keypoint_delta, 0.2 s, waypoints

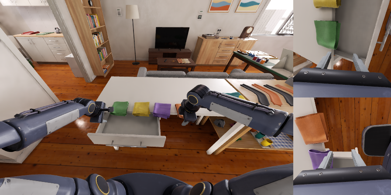R 213 474 348, 2 98 20, -5 20 -98, 56. L -259 493 389, 2 87 49, -4 49 -87, 65. Base. Camera 1428, 0 66 75, 100 0 0

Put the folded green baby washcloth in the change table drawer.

R500500500 L511518494500494529500476518
